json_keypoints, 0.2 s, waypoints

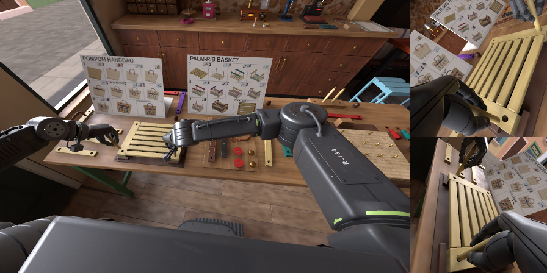R 409 171 83, 0 0 -100, 61 79 0, 5, tips 13 29 104, 18 48 106, 4 46 104, -10 41 102, -23 42 92. L 412 424 94, 0 0 -100, -88 47 0, 6, tips 12 -28 105, 18 -48 106, 3 -45 105, -10 -41 102, -23 -42 92. Base. Camera 127 10 571, 59 6 -80, 10 -99 0
{"right": {"points": [408.6, 171.3, 203.4, 400.7, 161.1, 83.4, 416.3, 181.1, 83.4], "thumb": [13.2, 28.8, 104.4], "index": [18.1, 48.0, 105.7], "middle": [3.5, 45.5, 104.1], "ring": [-10.4, 40.9, 102.5], "little": [-22.9, 42.5, 92.0]}, "left": {"points": [411.6, 424.3, 214.0, 400.6, 430.6, 94.0, 423.6, 418.2, 94.0], "thumb": [12.3, -27.5, 105.0], "index": [17.7, -47.9, 105.9], "middle": [3.3, -44.6, 105.3], "ring": [-10.4, -40.6, 102.4], "little": [-23.3, -41.9, 92.1]}, "base": [0.0, 0.0, 0.000]}

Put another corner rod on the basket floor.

{"right": {"points": [408.6, 171.1, 201.2, 402.3, 163.0, 81.2, 414.6, 178.8, 81.2], "thumb": [14.5, 34.7, 102.5], "index": [17.2, 41.8, 103.5], "middle": [3.5, 45.7, 104.4]}, "left": {"points": [411.6, 424.4, 213.8, 403.3, 429.2, 93.8, 420.9, 419.7, 93.8], "thumb": [12.7, -30.6, 104.2], "index": [17.1, -45.0, 105.1], "middle": [3.3, -44.2, 105.1], "ring": [-10.4, -41.3, 102.4], "little": [-23.2, -41.9, 92.1]}, "base": [-0.1, 0.1, 0.000]}
